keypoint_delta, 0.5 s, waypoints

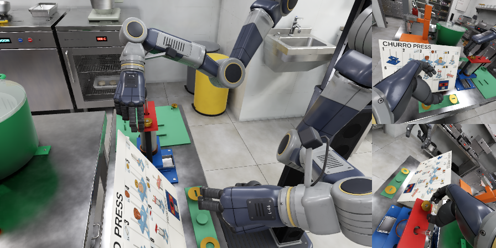R -115 393 544, 0 100 1, 4 1 -100, 36, tips 14 21 124, 23 72 125, 6 73 125, -10 40 66, -21 39 60. L 90 392 315, -20 67 72, 96 0 27, 59, tips 15 -9 124, 23 -84 125, 6 -84 125, -10 -41 66, -21 -39 60. Base. Camera 643, 2 59 81, 100 -4 0

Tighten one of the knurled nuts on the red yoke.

R518499506476500498525501502t502500500i500500500m500499500r500500500l500500500 L501500501495500498504501500t500501500i501501500m500499500r500500500l500500500 B500500500
